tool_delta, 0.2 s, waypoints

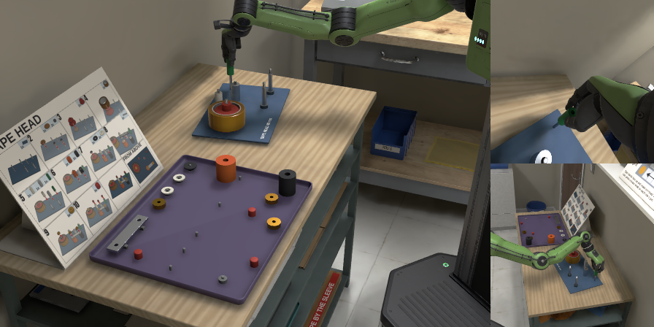R -60 807 1863, -4 100 2, -27 -3 96, 13, tips 15 31 124, 24 59 126, 6 60 126, -10 43 56. Base. Camera 918, -1 54 84, 100 2 0

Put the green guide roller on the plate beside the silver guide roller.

R500499515500500500487t503519494i497488496m499493497r500499501 B500500500
